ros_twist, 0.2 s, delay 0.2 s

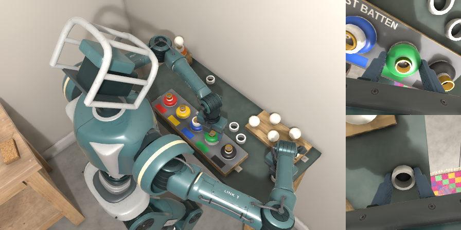R 416 -374 14, 1 0 -100, 0 -100 0, 39. L 349 -91 65, 0 0 -100, 26 -97 0, 61. Base. Camera -130 -609 1195, 30 50 -81, 76 -64 -11

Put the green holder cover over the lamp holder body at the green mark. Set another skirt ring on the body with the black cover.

right_twist: {linear: {x: 0.000, y: 0.000, z: 0.000}, angular: {x: 0.00, y: 0.00, z: 0.00}}
right_gripper: {position: 0.031}
left_twist: {linear: {x: 0.000, y: 0.000, z: -0.021}, angular: {x: 0.00, y: 0.00, z: 0.00}}
left_gripper: {position: 0.055}
cmd_vel: {linear: {x: 0.000, y: 0.000}, angular: {z: 0.00}}
